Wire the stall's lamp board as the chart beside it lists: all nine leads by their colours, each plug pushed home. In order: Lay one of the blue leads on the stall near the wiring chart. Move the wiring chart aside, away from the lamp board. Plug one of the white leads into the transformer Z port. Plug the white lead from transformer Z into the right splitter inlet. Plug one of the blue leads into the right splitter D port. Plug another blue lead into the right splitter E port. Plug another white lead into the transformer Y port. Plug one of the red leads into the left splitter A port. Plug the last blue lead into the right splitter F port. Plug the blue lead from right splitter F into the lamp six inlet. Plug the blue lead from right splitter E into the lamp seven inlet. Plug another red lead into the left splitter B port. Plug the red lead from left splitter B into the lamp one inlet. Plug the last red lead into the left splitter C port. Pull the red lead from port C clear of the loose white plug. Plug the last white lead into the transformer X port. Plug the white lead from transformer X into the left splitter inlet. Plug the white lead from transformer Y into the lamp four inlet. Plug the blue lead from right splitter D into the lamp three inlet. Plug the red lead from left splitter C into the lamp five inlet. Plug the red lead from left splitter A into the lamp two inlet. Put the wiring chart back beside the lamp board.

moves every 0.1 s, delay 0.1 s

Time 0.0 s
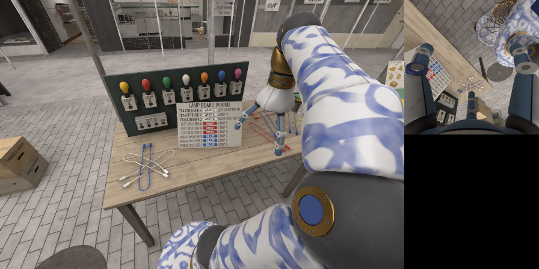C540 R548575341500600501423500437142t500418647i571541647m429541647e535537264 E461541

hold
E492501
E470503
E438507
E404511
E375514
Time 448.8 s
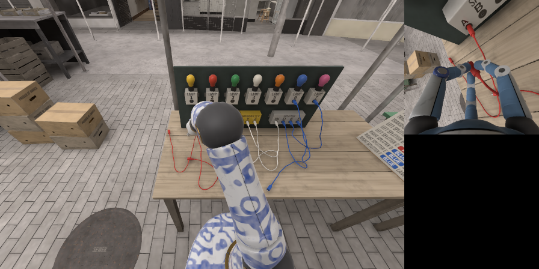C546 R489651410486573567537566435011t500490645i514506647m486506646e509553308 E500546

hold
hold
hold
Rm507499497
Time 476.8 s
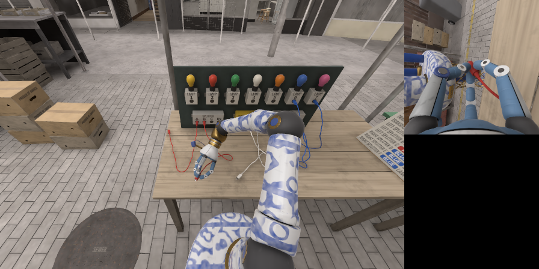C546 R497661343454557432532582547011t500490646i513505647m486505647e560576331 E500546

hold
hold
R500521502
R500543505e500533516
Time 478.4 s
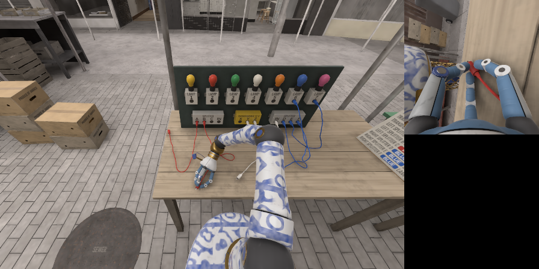C546 R497689345454556431531583546016t500486646i516506647m483506647e558597340 E500546

Rt500488500i508507500m492507500
Ri506506500m494506500
Ri505506500m496506500
Ri504506500m498506500
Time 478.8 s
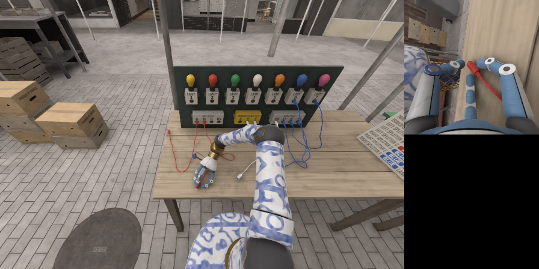C546 R497688345454556431531583546031t500475646i520509646m479509646e558597340 E500546

Rt500499500i504506501m498506501
Ri504507501m498507501
R500500500i504507502
R500499500m497507502
Ri504507502m497507502
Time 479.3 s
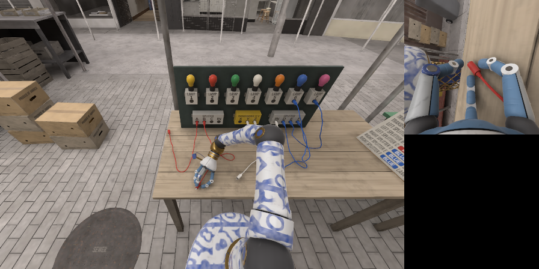C546 R497688345454556431531583546033t500474646i522511645m479511646e558596340 E500546

R501500501i503506502
Ri503506502m497506502
hold
R500501500i502506502
R498501502500497500500
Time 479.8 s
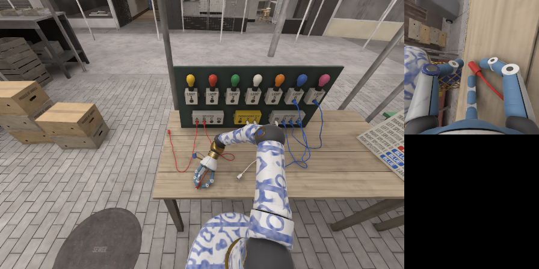C546 R497687345454556431531583546036t500474646i523513646m478513647e558596340 E500546

R497501504500494500500
R497507504
R498512502
R499511500t500502500i500502501m504503500
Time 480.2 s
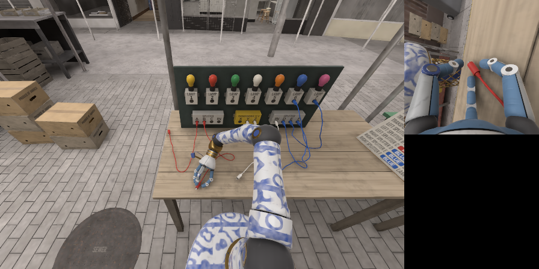C545 R496688347457556429528583548034t500474646i521509646m475509646e554599341 E500546

Rt500505500i497502501m507503500
Ri496503501m507504500
Rt500505500i496504501m507504501
R499505498t500505500i495504501m506505501
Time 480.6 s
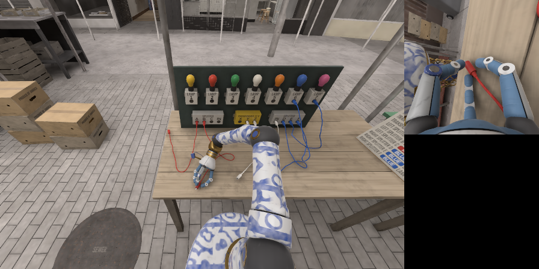C546 R496689347457556429528583548026t500479646i519504645m479504645e554599341 E500546

Ri495504501m506505501
Rt500505500i495504501m506504501
Rt500505500i495504501m506504501
Rt500505500i495504501m506504501
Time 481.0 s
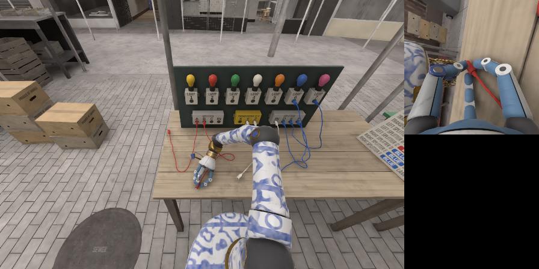C546 R496690347458556429528583548015t500485647i515502646m483502646e554599341 E500546

Rt500499500i495503501m502506501
Rt500499500i494503501
Rt500504498i495503499m506503499
R499502499t500507498i494503498m508502498
R500495499
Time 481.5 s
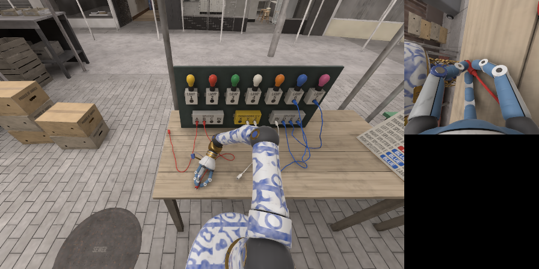C546 R496690347458556429528583548012t500486647i513502646m485502646e554600341 E500546

R500486499i495502498
R500473500i494499497m507499497
R500464500e505475492
R500459500500499500500t500501499e505474491
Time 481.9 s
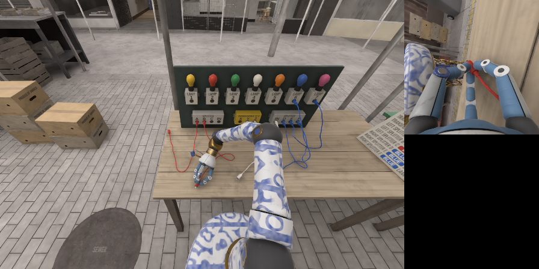C546 R496680346457556429529583548011t500490646i513505646m486505647e556592339 E500546

R500459500
R500459500
R500462500
R500476500
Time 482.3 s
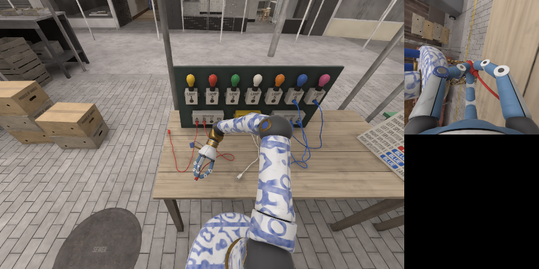C546 R496663346458556429529583549011t500489645i513505646m486505646e557581335 E500546

R500491500
R500499500i493498497
Rt500501500m507498497
hold
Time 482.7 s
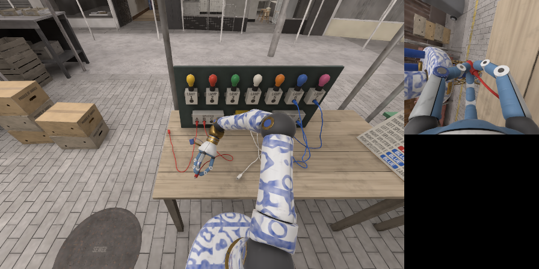C546 R496661346458556429528583548011t500489646i513505646m486505646e557580334 E500546

hold
hold
R499500500500501500500
R493500504500504500500
R482501512500510500500
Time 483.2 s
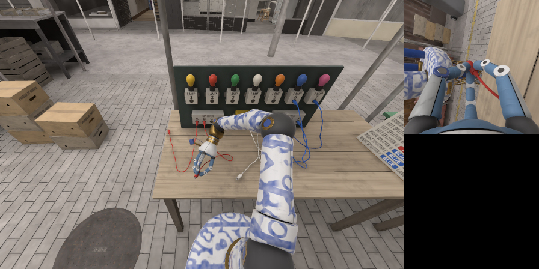C546 R496661346457556429529583548011t500489646i513505646m486505646e557580334 E500546

R468501522500517500500
R456500533500525500500m507497497e489501503
R449497544500532500500e487498502
R447492554501538500500i493498496e488494500
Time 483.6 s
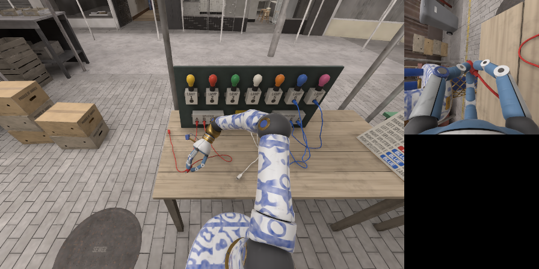C546 R481661357440556443541583538011t500489646i513505646m485504646e552581336 E500546

R451488562501543500500e490490497
R459483567501546500500e492485493
R468479568501548500500e494480490
R479475567501549500500e494477488
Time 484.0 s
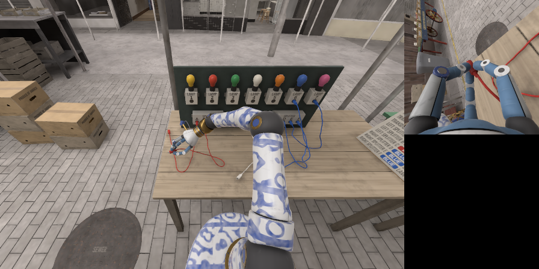C546 R461656384418556486556583509011t500489646i513504646m485504646e547576334 E500546

R491472564501548501500e494476487
R502471558501547500500e497479487
R511472549501545500500
R517473540501542500500
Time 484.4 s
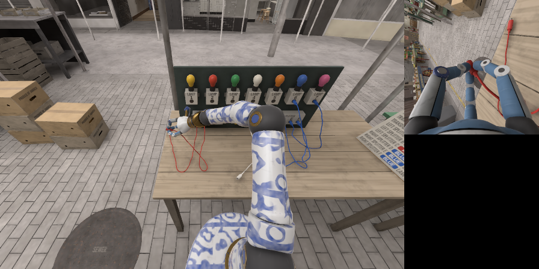C546 R458645411427556539549583474011t500489646i513504645m485504646e545568329 E500546

R523476532500539499500e497486490
R524478524500535499500e482480486
R523479517501531500500m508498496e468475481
R524479512501529500500e463476478
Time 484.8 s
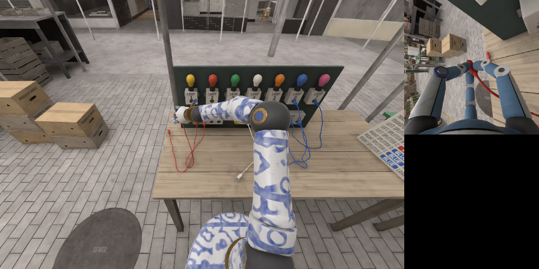C546 R468635424456556570529583453011t500489646i513504645m485504647e539560324 E500546

R526480508501528499500e467480479
R526483504501527499500i494497497e475486483
R525485500500524499500e483490488
R522488498500521499500e488493491
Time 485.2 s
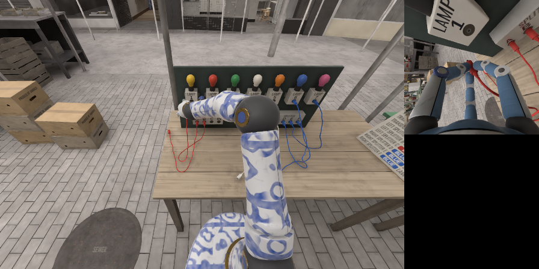C546 R479627427484554583510584447011t500489646i513504646m485504646e529554317 E500546

R517491497500516499500e492496494
R511495497500510500500e495498496
hold
hold
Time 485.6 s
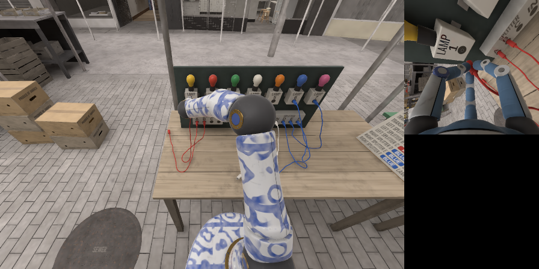C546 R486624426500554584499584446011t500489646i513504646m486504646e527552315 E500546

R501500500500501499500
hold
hold
hold
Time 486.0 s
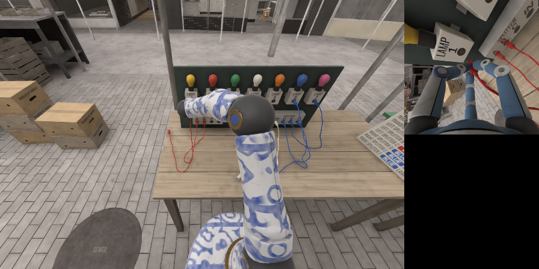C546 R486624426501554584499584446011t500489646i513504646m486504646e527553315 E500546

hold
hold
hold
hold
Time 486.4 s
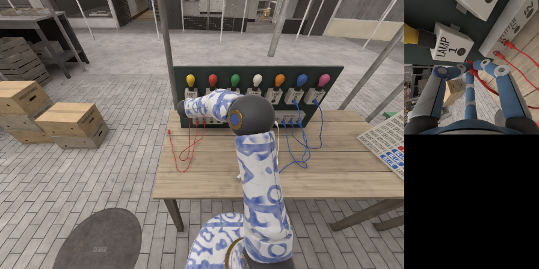C546 R486624426501554584499584446011t500489646i513504646m486504646e526553315 E500546

hold
hold
hold
hold
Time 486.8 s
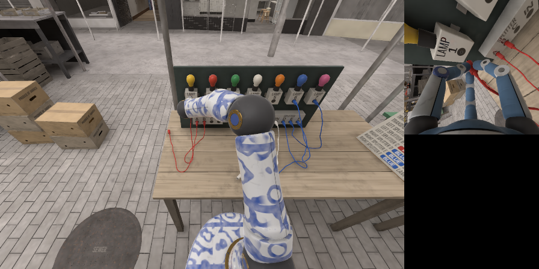C546 R486624426501554584499584446011t500489646i513504646m486504646e526553315 E500546

hold
hold
hold
R500500501
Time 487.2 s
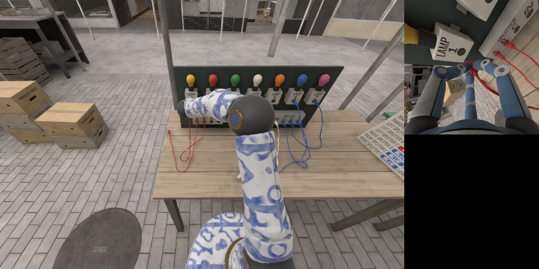C546 R486624426501554584499584446011t500489646i513504646m486504646e526553315 E500546

R500500506502499500500t500503498i490496495m511496495
R500501511504499500500t500504498i489496495m511495494
R500502514505499500500m512495494
R500503514505500500500
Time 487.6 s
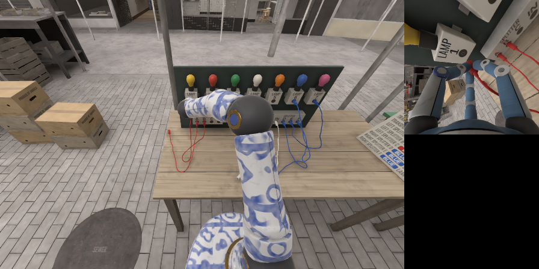C546 R486624429501551586500586449010t500489645i513504645m486504646e526555317 E500546

R500501509
hold
Ri489496494
Rt500503499
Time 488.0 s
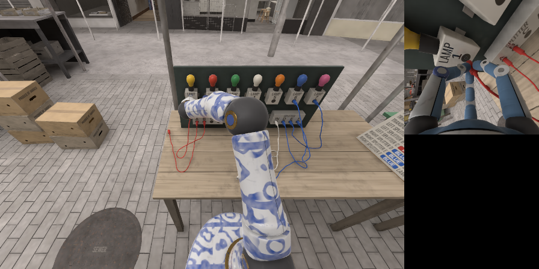C546 R486625433501548588500588452010t500489646i513504645m486503646e525556319 E500546

hold
hold
hold
hold
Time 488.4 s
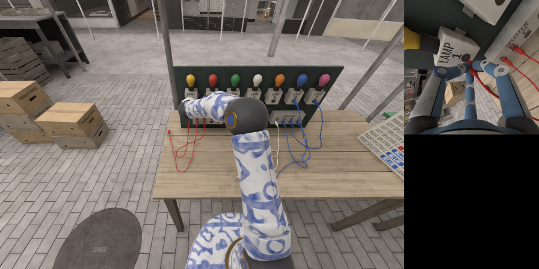C546 R486625432501548588500588452010t500489646i513504645m486503646e525556318 E500546

hold
R501500503502500500500
R501501505504500500500
R500501506
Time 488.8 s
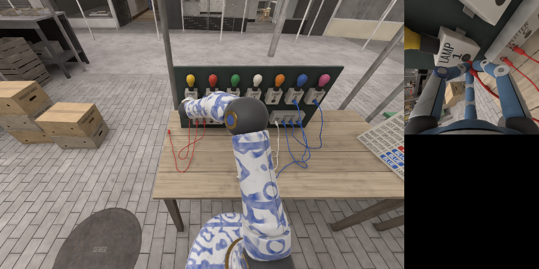C546 R486625433501547589500589453010t500489646i513504645m486503646e525557319 E500546

R500500505
R501500504
R501499504
hold
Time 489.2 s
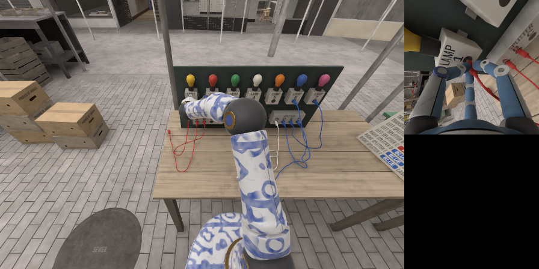C546 R486625435501545589500589455009t500489646i512503645m486503646e525558320 E500546

hold
hold
hold
hold
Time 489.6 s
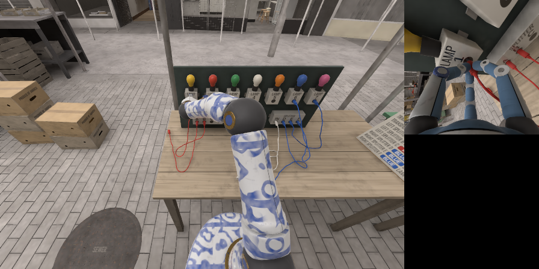C546 R486625435501545589500589455009t500490646i512503645m486503646e525558320 E500546

hold
hold
hold
hold
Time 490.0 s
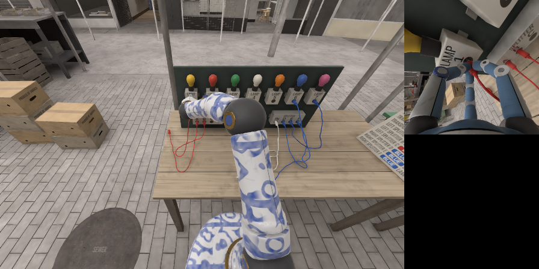C546 R486625435501545589500589455009t500490646i512503645m486503646e525558320 E500546

hold
hold
R501500502500499500500t500504498i488494493m515494492
R501499503500498500500i487494493
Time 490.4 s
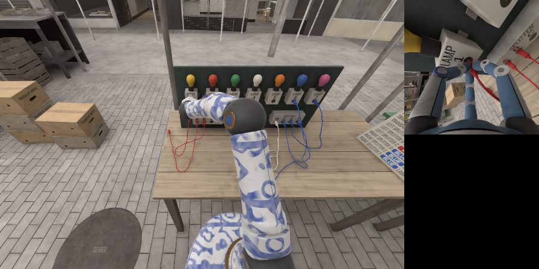C546 R486625435500545589500589455009t500490646i512503645m486503646e525558320 E500546

R501499504m515493491
R501499505
R501500505m515494492
R501500505
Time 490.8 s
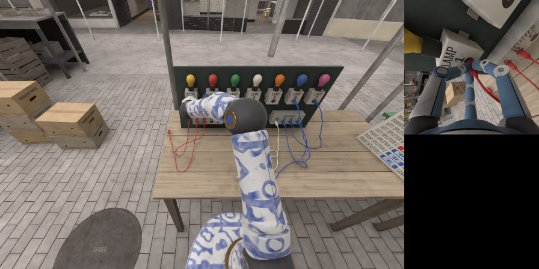C545 R486624436499545589501589455007t500491645i512502644m487501644e526558321 E500546

Ri487495493
hold
R500501503t500501500
hold
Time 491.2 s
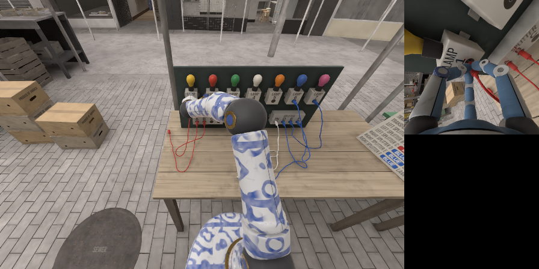C545 R486624437499545589501589455006t500491645i512502644m487501644e526558321 E500546

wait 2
Ri486496493
hold
R501501502i493498497m508498497
R501501501t500499500i500499500m501500500
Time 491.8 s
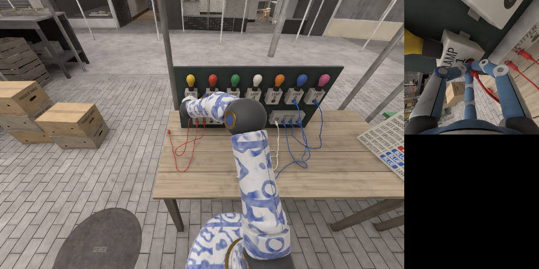C545 R486624437499545589501589455007t500491645i512501644m487501644e526558321 E500546

R501501500i501500500m499500500
Rt500498500i501501500m499501500
Rt500497500i502502500m498501500
Rt500489501i507507501m493507501
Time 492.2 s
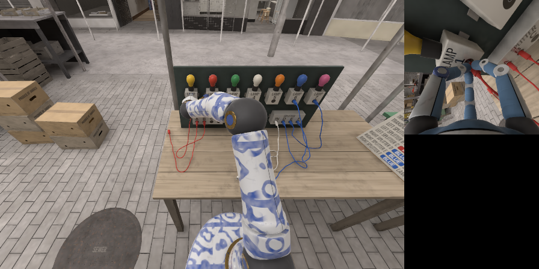C546 R486624436499545589501589455009t500490645i513502644m486502645e526558320 E500546

R500503499504501500500t500487501i508509501m492510501
R500509499510502500500t500489501i506508501m494508501
R498510499511501500500i504505501m497505501
R498506499507500500500
